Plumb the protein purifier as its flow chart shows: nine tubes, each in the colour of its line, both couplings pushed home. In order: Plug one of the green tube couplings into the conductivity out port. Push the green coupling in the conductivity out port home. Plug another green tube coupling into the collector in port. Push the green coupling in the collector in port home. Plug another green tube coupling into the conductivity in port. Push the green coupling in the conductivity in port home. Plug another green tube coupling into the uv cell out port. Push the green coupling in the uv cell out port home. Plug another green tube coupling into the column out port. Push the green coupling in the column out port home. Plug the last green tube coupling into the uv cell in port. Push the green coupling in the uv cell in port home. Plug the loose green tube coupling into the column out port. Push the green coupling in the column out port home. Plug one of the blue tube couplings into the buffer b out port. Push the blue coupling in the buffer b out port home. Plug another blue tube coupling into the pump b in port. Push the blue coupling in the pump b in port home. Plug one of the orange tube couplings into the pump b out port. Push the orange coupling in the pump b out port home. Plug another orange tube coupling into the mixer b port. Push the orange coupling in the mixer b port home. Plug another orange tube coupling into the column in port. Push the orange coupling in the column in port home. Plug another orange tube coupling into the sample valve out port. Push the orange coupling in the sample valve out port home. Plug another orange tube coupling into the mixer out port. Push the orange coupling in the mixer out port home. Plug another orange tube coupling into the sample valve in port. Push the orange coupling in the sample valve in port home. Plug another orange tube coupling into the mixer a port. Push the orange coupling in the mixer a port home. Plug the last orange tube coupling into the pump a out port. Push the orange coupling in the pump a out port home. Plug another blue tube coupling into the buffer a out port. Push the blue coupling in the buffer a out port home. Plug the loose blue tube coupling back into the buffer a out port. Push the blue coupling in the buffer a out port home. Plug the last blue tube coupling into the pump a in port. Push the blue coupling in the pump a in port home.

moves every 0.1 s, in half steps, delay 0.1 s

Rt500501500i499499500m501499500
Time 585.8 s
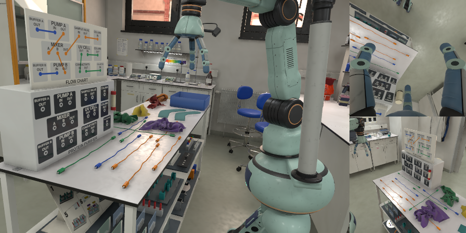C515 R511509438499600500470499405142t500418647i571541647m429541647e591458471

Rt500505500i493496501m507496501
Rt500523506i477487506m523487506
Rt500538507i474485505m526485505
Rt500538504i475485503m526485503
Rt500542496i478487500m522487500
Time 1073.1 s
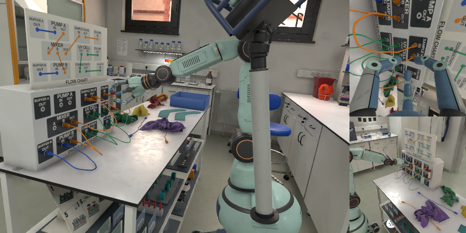C515 R442549505414547522467418546032t500476647i521512647m479512646e575490470

R558518524538472462500
R554518526536470462500
R549520527533468462500
R548520531531466461500
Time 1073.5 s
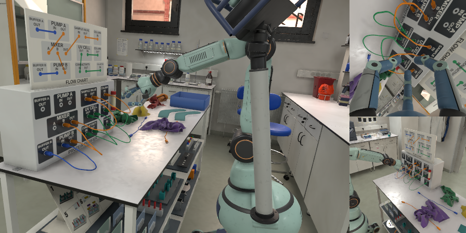C515 R453553509423561521441421516032t500476647i521512647m479512646e579490467

R548520531530464462500
R546520533527462462500
R545522534524460462500
R544524533519458462500
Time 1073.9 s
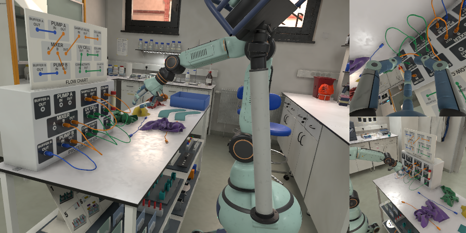C515 R465558516439578517421443476032t500476647i521512647m479512646e577490465

R542526534516456462500
R541528536510454465500
R542530537506450466500
R542532537500450469500
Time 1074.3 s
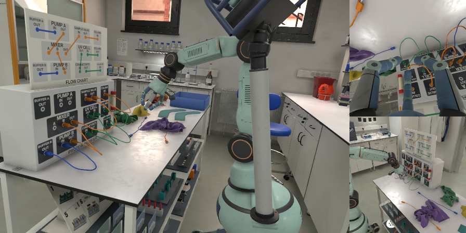C515 R474563522455589509422466448032t500476647i521512647m479512646e571490467

R542534537496448470500
R541538536490446473500
R538540536486446477500
R538544536480448483500
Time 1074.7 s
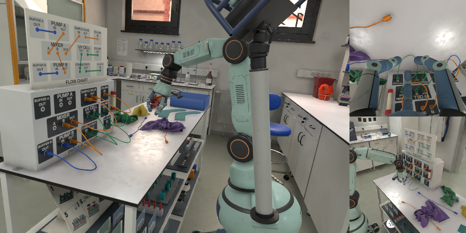C515 R485572530477597491445479419032t500476647i521512647m479512646e558493478

R538548536475448486500
R535554533470450490500
R531558531468452493500
R528564528463454497500
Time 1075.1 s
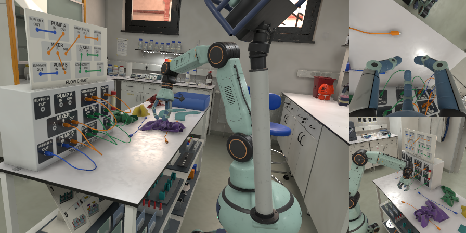C515 R493583537494594466477466409032t500476647i521512647m479512646e546501495

R525570526460456503500
R520570520462462504500
R514568514465468504500
R508560509473478504500
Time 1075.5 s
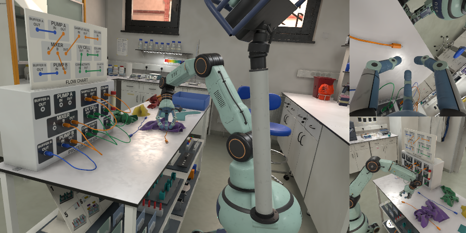C515 R498595541506582444502444417032t500476647i521512647m479512646e539511510

R504548504480486503500
R503526500490492501500
R500508500497498500500
hold
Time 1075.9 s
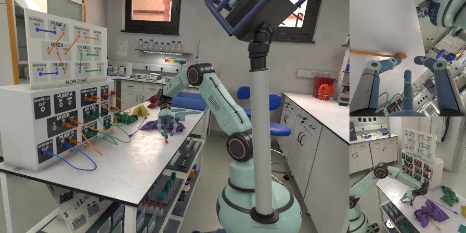C515 R499605542512573433513432428032t500476647i521512647m479512646e534521519

hold
Rt500509500i502501500m498501500
Rt500526492
Rt500533481
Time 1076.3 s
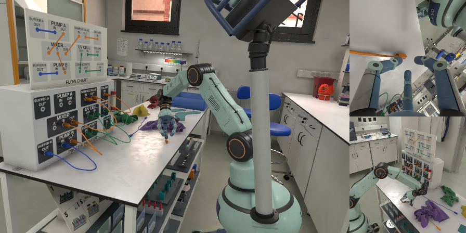C515 R499605542512573433513432428030t500481647i522513647m479513646e534521519

Rt500533471
Rt500527471
Rt500518478
Rt500509487
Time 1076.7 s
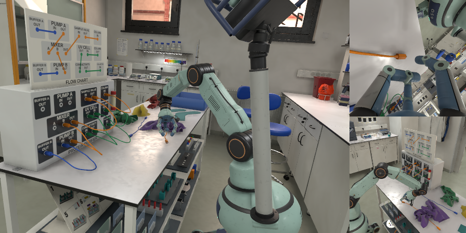C515 R499605542512573433513432428036t500526612i523514647m478513646e534521519

Rt500502491
Rt500500495
Rt500500495
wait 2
R499512504
